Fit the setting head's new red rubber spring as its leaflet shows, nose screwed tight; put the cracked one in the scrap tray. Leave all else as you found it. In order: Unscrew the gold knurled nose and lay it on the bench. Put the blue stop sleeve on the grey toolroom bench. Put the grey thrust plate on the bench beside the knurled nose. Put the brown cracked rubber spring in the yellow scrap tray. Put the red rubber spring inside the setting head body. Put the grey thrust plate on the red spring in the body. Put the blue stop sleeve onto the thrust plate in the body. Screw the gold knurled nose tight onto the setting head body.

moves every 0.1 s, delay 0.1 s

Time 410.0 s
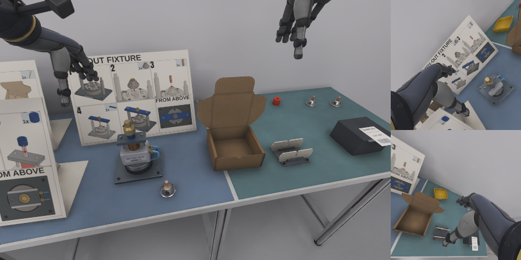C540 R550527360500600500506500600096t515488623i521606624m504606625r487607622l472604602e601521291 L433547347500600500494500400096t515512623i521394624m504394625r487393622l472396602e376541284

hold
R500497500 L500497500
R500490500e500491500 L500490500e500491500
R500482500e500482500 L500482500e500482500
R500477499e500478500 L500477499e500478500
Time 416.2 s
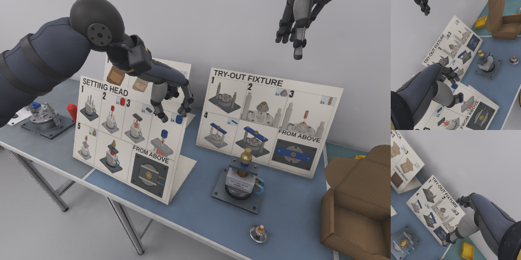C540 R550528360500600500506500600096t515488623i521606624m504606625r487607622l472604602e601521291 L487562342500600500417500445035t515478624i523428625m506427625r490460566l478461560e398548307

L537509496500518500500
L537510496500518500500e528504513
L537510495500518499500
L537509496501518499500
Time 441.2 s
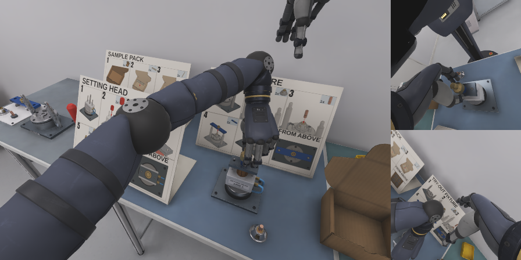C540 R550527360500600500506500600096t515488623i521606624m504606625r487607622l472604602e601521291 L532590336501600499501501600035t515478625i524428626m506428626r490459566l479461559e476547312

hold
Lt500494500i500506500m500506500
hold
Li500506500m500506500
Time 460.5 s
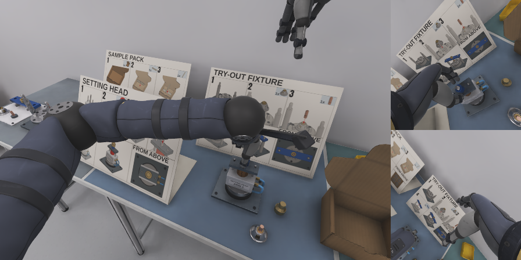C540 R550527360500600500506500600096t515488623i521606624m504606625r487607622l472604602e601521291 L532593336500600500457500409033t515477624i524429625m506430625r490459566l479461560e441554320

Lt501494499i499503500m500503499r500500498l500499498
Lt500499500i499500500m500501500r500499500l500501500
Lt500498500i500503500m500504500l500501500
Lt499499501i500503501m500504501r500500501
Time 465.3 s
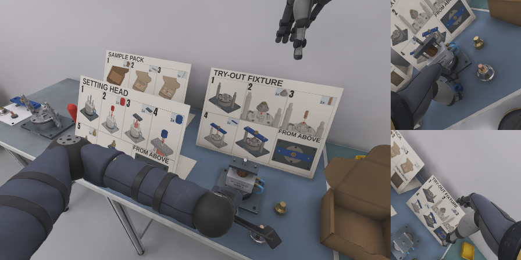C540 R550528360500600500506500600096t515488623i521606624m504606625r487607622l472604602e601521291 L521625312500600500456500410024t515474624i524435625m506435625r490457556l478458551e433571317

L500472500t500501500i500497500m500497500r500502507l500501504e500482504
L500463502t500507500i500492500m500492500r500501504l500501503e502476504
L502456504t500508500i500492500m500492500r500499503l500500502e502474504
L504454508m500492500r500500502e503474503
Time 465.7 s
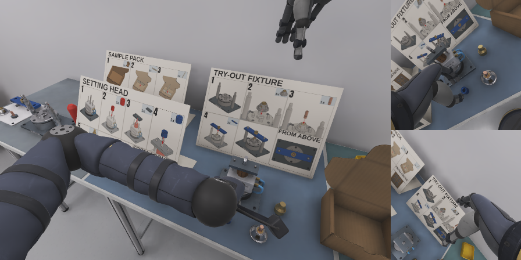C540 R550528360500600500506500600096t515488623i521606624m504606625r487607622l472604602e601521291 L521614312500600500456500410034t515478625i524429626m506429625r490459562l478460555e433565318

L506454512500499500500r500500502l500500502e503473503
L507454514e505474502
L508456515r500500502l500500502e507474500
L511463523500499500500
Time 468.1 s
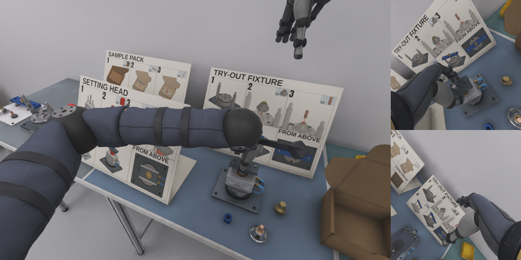C540 R550528360500600500506500600096t515488623i521606624m504606625r487607622l472604602e601521291 L532598336500600500458500409042t515481624i524424625m506424625r490460566l478461559e441556320

Lt500496500i500505500m500505500
Lt500495500i500505500
Lt500496500i500504500m500504500
Lt500501500i499500500m500500501
Lt500494499i500503499m500503499l501500499
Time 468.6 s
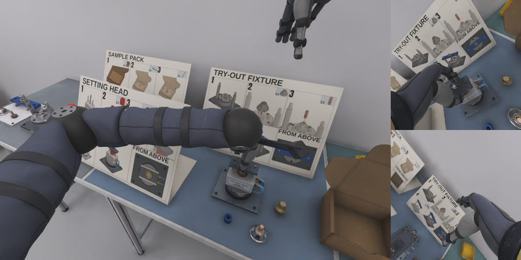C540 R550528360500600500506500600096t515488623i521606624m504606625r487607622l472604602e601521291 L532598336500600500458500409036t515479624i523428625m506428626r490460566l478461560e441556320

Lt501487497i499506499m500506498r500500497l501500497
Lt501482496i499508498m500508497
Lt501484496r500500497
Lt501484496i499509498m499508497r500500497l501500497
Lm499508498
Lr500500497
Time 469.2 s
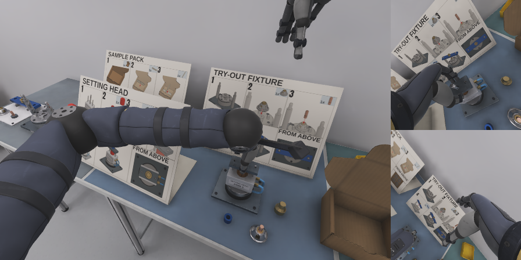C540 R550528360500600500506500600096t515488623i521606624m504606625r487607622l472604602e601521291 L532598336500600500458500409033t515477624i523429625m506429625r490460562l479461557e441556320

Lr500499497l500500498
L500498500
L500491500r500499498l500500498
L500482500
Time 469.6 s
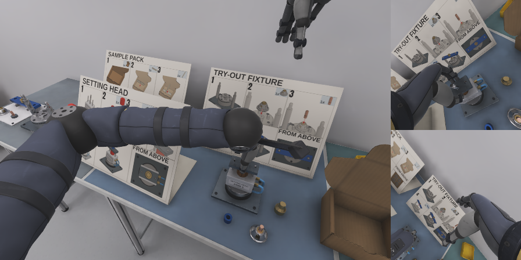C540 R550528360500600500506500600096t515488623i521606624m504606625r487607622l472604602e601521291 L532598336500600500458500409033t515477624i523429625m506429625r490460558l479461554e441556320

L500476500r500499498l500499498
L500474500
L504472499500502500500
L510473498500504500500r499499499l500499499
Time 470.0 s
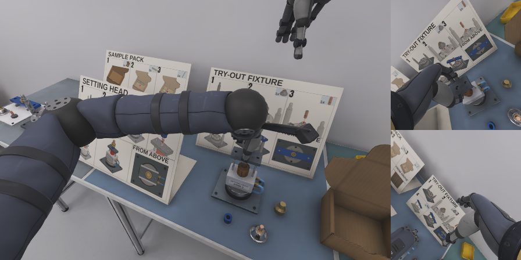C540 R550528360500600500506500600096t515488623i521606624m504606625r487607622l472604602e601521291 L533586336500600500457500410033t515477624i523429625m506429625r490459557l478460551e442550320

L523483497500510500500
L534495495500515500500e522497499
L538506495500517500500e526501498
L536513496500518500500
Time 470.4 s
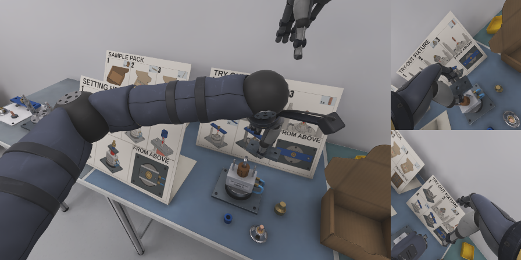C540 R550527360500600500506500600096t515488623i521606624m504606625r487607622l472604602e601521292 L546583335500600500441500420033t515477624i523429625m506429625r490458556l478459551e451548319

L531522496500519500500e518511498
L527529496500519499500e513508499
L524535496500518499500e512511499
L523537497501518499500
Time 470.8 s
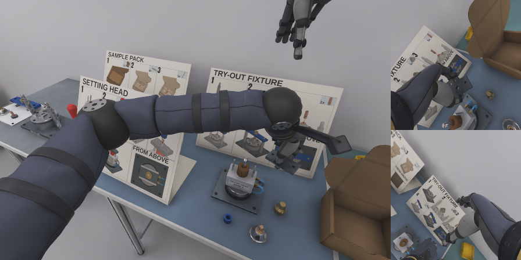C540 R550528360500600500506500600096t515488623i521606624m504606625r487607622l472604602e601522291 L558596333500600500421499439033t515477624i523429625m506429625r490458556l478459551e458553318

L523538496500519499500
L523537497500518499500
L517541497500514499500
L511543498500509500500
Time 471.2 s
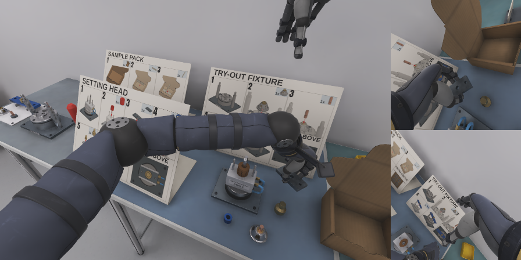C540 R550527360500600500506500600096t515488623i521606624m504606625r487607622l472604602e601521291 L567610332500600500408500460033t515477624i523429625m506429625r490458556l478459551e464560316

L505538499500504500500
L501529499
L499519500501500499500t500484496m500508497r500499500l500499500
L500512499
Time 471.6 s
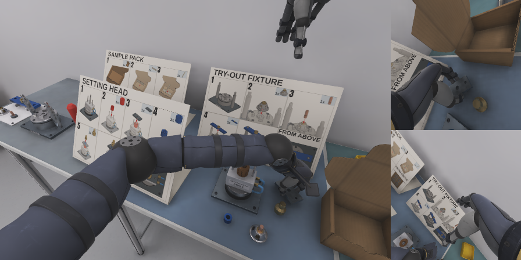C540 R550527360500600500506500600096t515488623i521606624m504606625r487607622l472604602e601521291 L569625331500600500406500465033t515477624i523429625m506429625r490458556l478459551e467570314

L500505500
hold
hold
hold
L499501500t501488497i500506499m500506498
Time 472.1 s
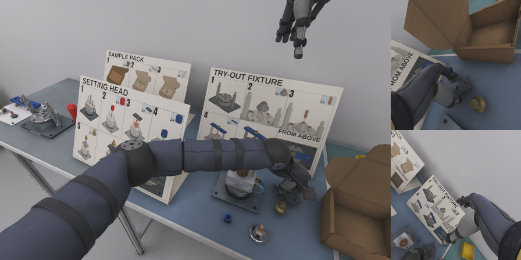C540 R550527360500600500506500600096t515488623i521606624m504606625r487607622l472604602e601521292 L569627332500600500406500465033t514477624i523429625m506429625r490457556l478458551e467572314

L499501500500499500500t500496500i500502500m500502500
Lt500501500i500499500m500499500
L500500499500499500500t500502500i500498500m500498500
L500495500500499500500t500503500i500497500m500497500
L500488500t500504500i500496500m500496500
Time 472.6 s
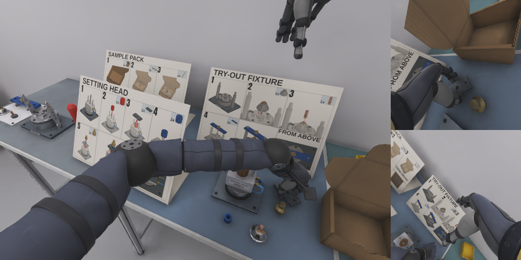C540 R550527360500600500506500600096t515488623i521606624m504606625r487607622l472604602e601521292 L569627332500600500407500464037t514479624i524427625m506427625r490457556l478458551e467572314

L500477500t500505500i500495500m500495500r500500503l501502502
L498468500500499500500t501502500i500499500m500498500r500501504l500501503
L491462501500495500500r500502507l501502506
L483460502500490500500i500501500l500501503
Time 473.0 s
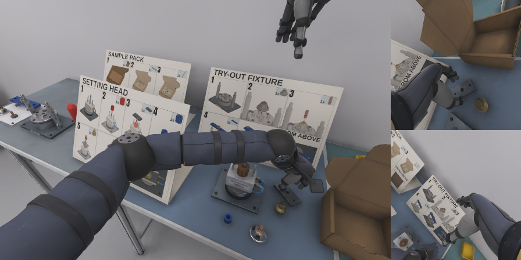C540 R550527360500600500506500600096t515488623i521606624m504606625r487607622l472604602e601521291 L569618332500600500407500463045t514483624i524423625m506423625r490458558l478459553e466568315

L476466503500486500500r500500504l500500502
L471473504500483500500r500500502l500500502
L470476504500482500500r500500502e477481506
Re500499500 L470476504500482501500e480481504
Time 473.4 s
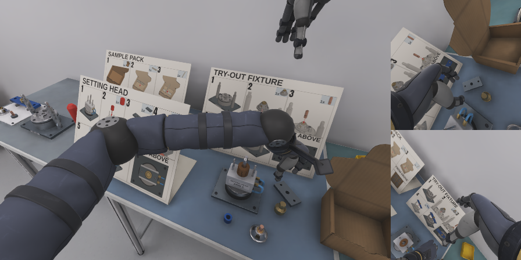C540 R550527360500600500506500600096t515488623i521606624m504606625r487607622l472604602e601521291 L558601333501600501418501442044t515483624i524424625m506423625r490459564l478460557e455557319

L470476503499483501500l501500501e480483503
L471476504499483500500r500501501l501500501
L470477503500482501500
L471476504500482501500l500500501
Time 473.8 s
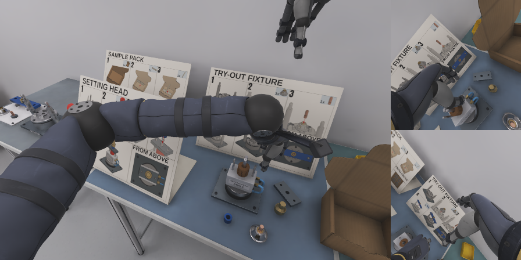C540 R550527360500600500506500600096t515488623i521606624m504606625r487607622l472604602e601521292 L546592334501600500434501425044t515483624i524424625m506423625r490459565l479460558e448552320

L473478504499484501500
L476482503499486501500
L484496501500491500500
L493509501500495500500
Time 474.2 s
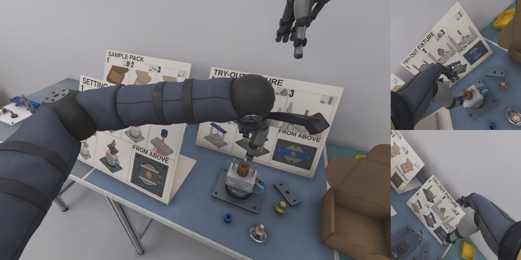C540 R550527360500600500506500600096t515488623i521606624m504606625r487607622l472604602e601521291 L534583336500600500455500411044t515483624i524424625m506423625r490460566l478460559e442547319

L498510500
L500504500500500501500
hold
hold
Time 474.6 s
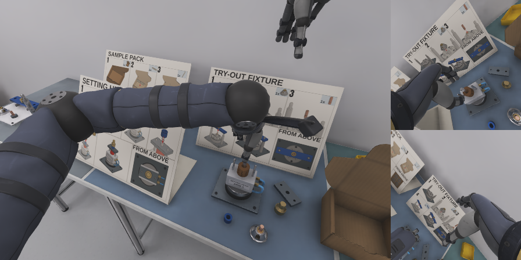C540 R550527360500600500506500600096t515488623i521606624m504606625r487607622l472604602e601521291 L532586336500600500458500409044t515483624i524424625m506423625r490460566l478460559e441548319

L500510500
L500521500
L500530500e499514501
L499533500500499500500e497515500
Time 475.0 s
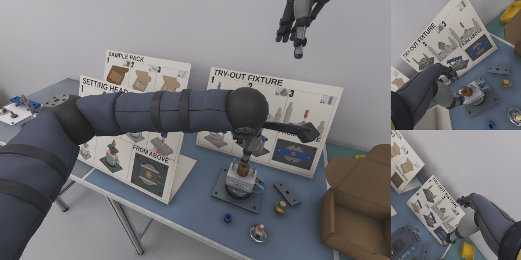C540 R550527360500600500506500600096t515488623i521606624m504606625r487607622l472604602e601521292 L532590336500600500458500409044t515483624i524424625m506423625r490460566l478460559e441551320

L500528500t500495500i500502500m500502500
L500520500t500498500
L500510500t500496500
Lt500501500i500499500
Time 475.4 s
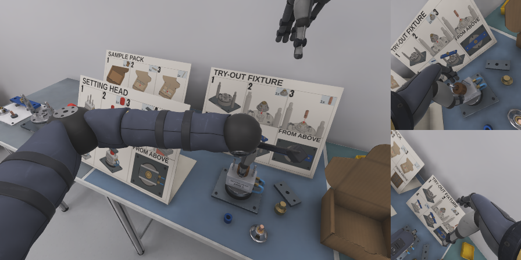C540 R550527360500600500506500600096t515488623i521606624m504606625r487607622l472604602e601521291 L532602336500600500459500409040t515480624i524425625m506425625r490460566l478460559e441557320

Li500500501
Lt500497500i500504500m500504500
Li500505500m500505500
Li500506499m500505500
Lt500496500i500505500m500505500
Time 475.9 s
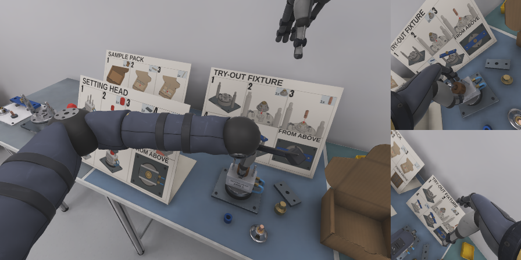C540 R550527360500600500506500600096t515488623i521606624m504606625r487607622l472604602e601521291 L532603336500600500459500409033t515477624i524429625m506429625r490460566l478460559e441557320

Li500505500m500505500
Lt500497500i500504500m500505500
Lt500502500m500505500
Lt500496499m500501499
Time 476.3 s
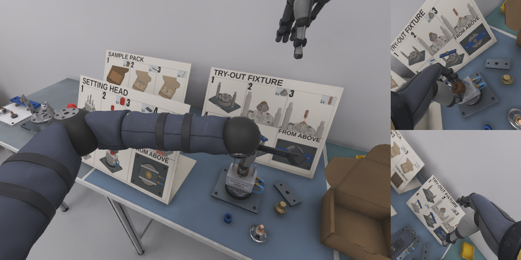C540 R550527360500600500506500600096t515488623i521606624m504606625r487607622l472604602e601521291 L532603336500600500459500409027t515476624i524434625m506434626r490460566l478460559e441557320

Lt500490498i499503499m500502498r500499498l501500498
Lt501484497i499504499m500503498r500500497
Lt501487497i499505498m500505498l501500497
Lt501487497i500507498m500506498r500500497
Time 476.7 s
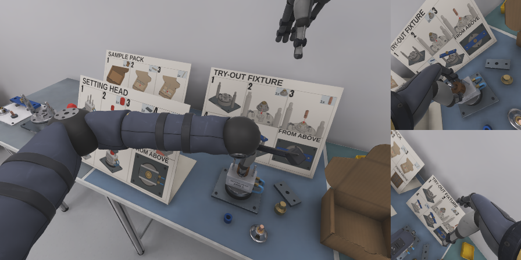C540 R550527360500600500506500600096t515488623i521606624m504606625r487607622l472604602e601521291 L532603336500600500459500409025t515474624i523434625m506434625r490460564l479460557e441557320

L500500500t501488497r500500497l500500498
Ll500500498
Li499506499r500500497l500499498
L500499500
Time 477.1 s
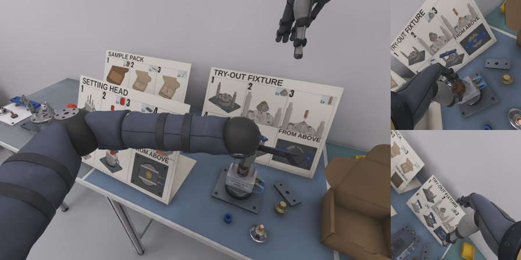C540 R550527360500600500506500600096t515488623i521606624m504606625r487607622l472604602e601521291 L532603336500600500459500409025t515474624i524434625m506434625r490460561l479460555e441557320

L500492500r500499497l500499498
L500484500
L500478500
L500476500r500499498l500499498
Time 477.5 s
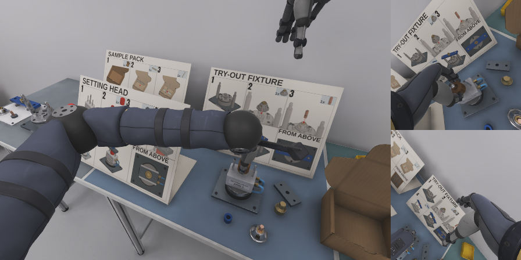C540 R550527360500600500506500600096t515488623i521606624m504606625r487607622l472604602e601521291 L532598336500600500459500409025t515474624i524434625m506434625r490459558l478459553e441555320

L500476500
L500477500e501485500
L500476500t502488497r500499499e501483499
L498475500
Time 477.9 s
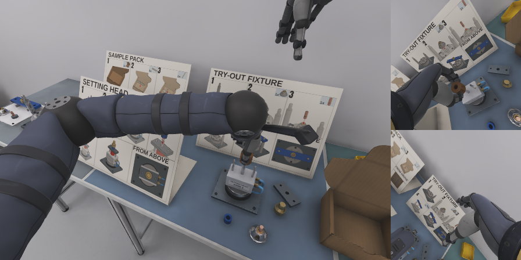C540 R550528360500600500506500600096t515488623i521606624m504606625r487607622l472604602e601521291 L532587336500600500459500409025t515474624i524434625m506434625r490458556l478458551e441548320

L487474500500501500500
L474472500500502500500
L462478500500502500500
L454482500500502500500
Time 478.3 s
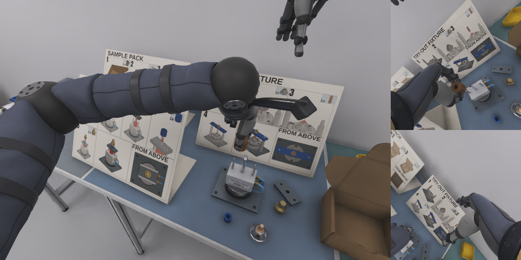C540 R550527360500600500506500600096t515488623i521606624m504606625r487607622l472604602e601521291 L522575336500600500457500410025t516474624i524434626m506434625r490458556l478458551e432543318

L451484500500502500500
L452484500499503500500e453496487
L452484500499503501500e454495484
L452483500500503501500
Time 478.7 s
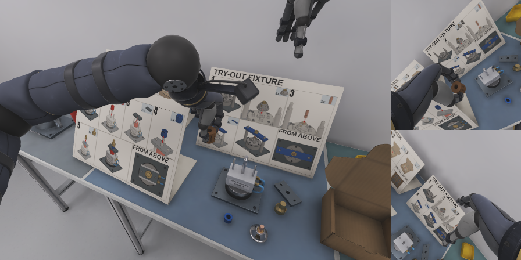C540 R550527360500600500506500600096t515488623i521606624m504606625r487607622l472604602e601521291 L504570336501600500454500411025t516474624i524434626m506434625r490458556l478458551e416543314

L452484500500502500500
L452484501500502500500
L452484501499503500500
L452483501
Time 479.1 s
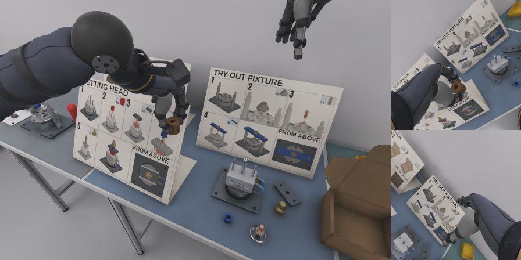C540 R550528360500600500506500600096t515488623i521606624m504606625r487607622l472604602e601521291 L483563336501600501451501413025t516474624i524434626m506434625r490458556l478458551e397543305

L452484500500502501500
L452484500500503501500e469500470
L452484500e472498469
L452483500500502500500
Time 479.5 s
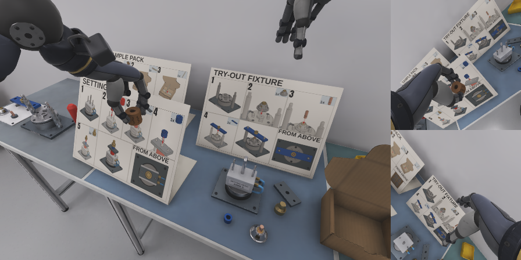C540 R550528360500600500506500600096t515488623i521606624m504606625r487607622l472604602e601521291 L459555336500600500447500415025t516474624i524434626m506434625r490458556l478458551e379544289

L454484500500503500500
L457486501
L466489501499502501500
L477492500
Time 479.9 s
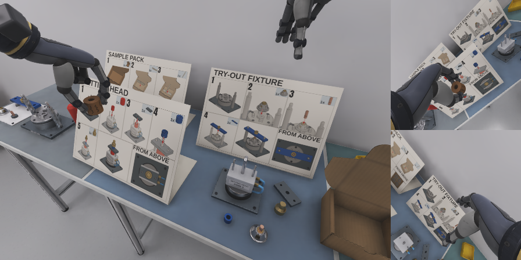C540 R550528360500600500506500600096t515488623i521606624m504606625r487607622l472604602e601521292 L440549336500600500444500417025t516474624i524434626m506434625r490458556l478458551e372545279

L489495500
L497498500500500500500
hold
hold
hold
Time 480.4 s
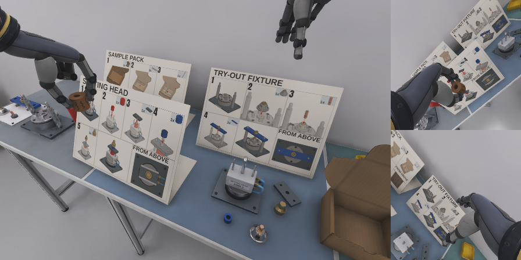C540 R550528360500600500506500600096t515488623i521606624m504606625r487607622l472604602e601521291 L437548336500600500444500417025t516474624i524434626m506434625r490458556l478458551e371545278

Rr500499500
Ri501500500m501500500r500480501l501492504
Ri502500500m502500500r501448487l503463506
Rr502437457l507439486
Ri502500500r502456447l507445457
Rr502484459l505472452
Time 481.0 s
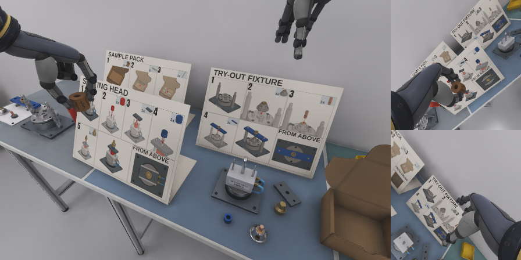C540 R550528360500600500506500600096t515488623i523605624m506606625r488556608l474567608e601521291 L437548336500600500444500417025t516474624i524434626m506434625r490458556l478458551e371545278

Rr501498486l501496471 Lt500488497i499507498m500506499r499499500
Rr500500498l500501491
R502501500t500504501i500493501m500496500r500500497l500500497
R508504498500501500500t500512501i500485501m500488500
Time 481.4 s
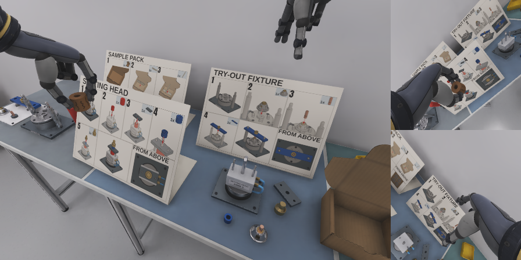C540 R550528360500600500506500600096t515488623i524605624m506606625r490540570l479539561e601521291 L437548336500600500444500417025t515474624i524434625m507434626r490457556l478458551e371545278

R517509496500502500500t500511501i500486501m500488500l500500499
R529515494500504500500t500513500i500489500m500488500
R538520492500505500500t500512500i500489500m500488500
R543523491500506500500t500513500i500489500m500488500
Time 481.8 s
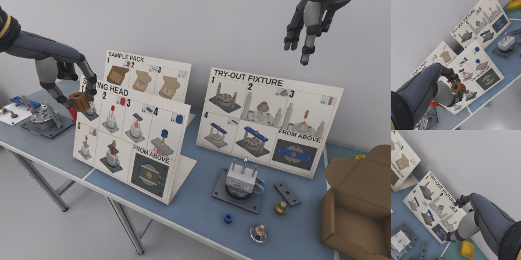C540 R557532359500600500509500600077t515500624i524590626m506594625r490540566l479539559e607524288 L437548336500600500444500417025t515474624i524434625m507434626r490457556l478458551e372545278

R545524491500506500500t500512500i500491500m500488500
R545524491500506500500t500505500m501495500 Lt502488497
R545524491500506500500t500503500m501495500
R545524491499506500500t500502500i500497500
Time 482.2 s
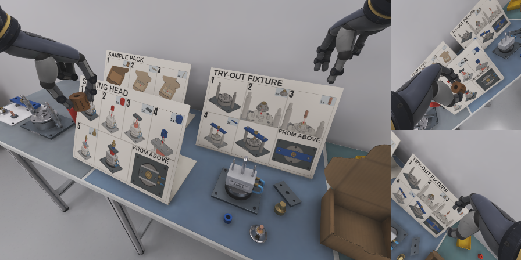C540 R576542355500600500518500598050t515514624i524578626m506580625r490540566l479539560e619533278 L437548336500600500444500417025t515474624i524434625m507434626r490457556l478458551e371545278

R545524491499506500500t501517498i499490499m500491498r500501498l500500498
R545525491500506500500t500504500i500497500m500498500r500501500l501500500
R545525490500506500500t500499500i500502500m500501500l500500501
R545524490500506500500r500500501l500500501
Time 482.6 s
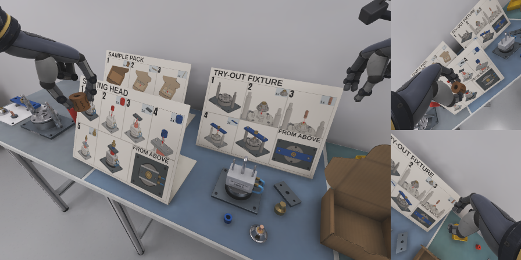C540 R596553351500600500527500596034t516524624i523571625m507574624r490540565l479539558e628540267 L437548336500600500444500417025t516474624i524434625m507434626r490457556l478458551e371545278

R545524491500506500500
R545524491500506500500
R545524491500506499500i500501500
R544524491500506499500
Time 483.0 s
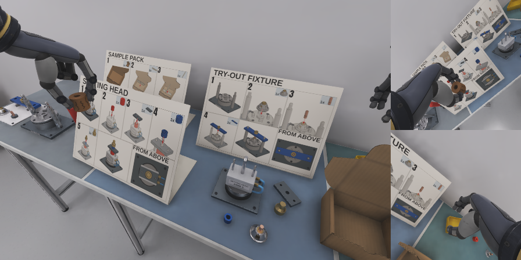C540 R618565347499600500537500593045t515517624i524577626m507577625r490540566l479539560e635547252 L437548336500600500444500417025t516474624i524434625m507434626r490457556l478458551e371545278

R544524491500506500500
R545524491500506500500
R545525491500506500500
R545525491500507500500
